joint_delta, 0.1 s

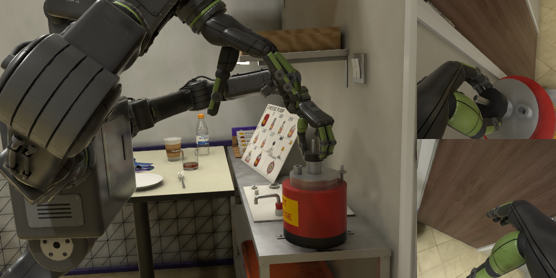R joints 127 55 -75 116 -83 103 -118, 378 -210 425, 0 0 -100, 100 0 0, 96, tips 15 -12 123, 21 106 124, 4 106 125, -13 107 122, -28 104 102. L joints 101 55 -91 84 110 -64 -23, 554 255 236, 0 -1 -100, -64 77 0, 43, tips 15 -17 124, 24 -76 125, 7 -75 125, -10 -43 55, -22 -41 50. Torso joints 342. Base. Camera 356 -836 501, -7 98 -19, 100 6 -6

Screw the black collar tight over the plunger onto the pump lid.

R500500500499500500500500 L446461571404574402279485t502470492i497517496m500515496r500501500l500500500 B500500500
